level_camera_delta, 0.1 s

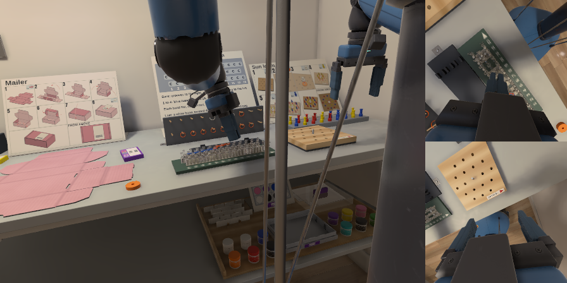R 375 87 650, 1 99 14, 100 0 -2, 94. L 47 184 662, 27 95 -15, -51 1 -86, 5. Base. Camera 250, -2 28 96, 100 8 0

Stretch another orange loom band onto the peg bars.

R500500500 L494500500502475491503 B500500500
